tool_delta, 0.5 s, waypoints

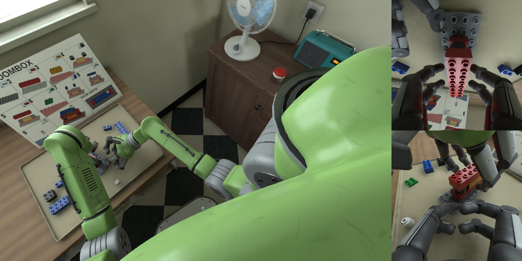R -353 702 236, -80 53 -29, -33 1 94, 0, tips 0 0 147, 18 11 108, -18 11 108, -18 -11 108. L -443 682 248, -37 91 20, -46 0 -89, 48, tips 18 32 147, 18 -32 147, -18 -32 147, -18 33 147. Base. Camera 1538, 0 89 46, 100 0 0

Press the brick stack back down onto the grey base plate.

R501498505500500500500t500500500i500500500m500500500r500500500 L500500500i500500500m500500500r500500499 B500500500
